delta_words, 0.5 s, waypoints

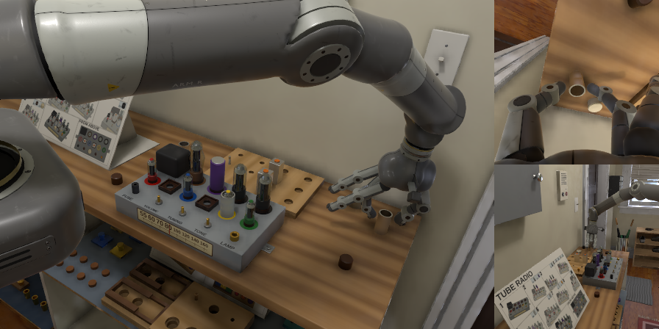R 357 557 733, -3 99 14, -98 -6 20, 39, tips 0 -32 176, 30 125 157, 0 30 178, -30 124 157. Base. Camera 610, 4 52 85, 100 -7 0

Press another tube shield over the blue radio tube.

R right 0 tipaway 0 close 12t500506500i500500500m500492500r500499501
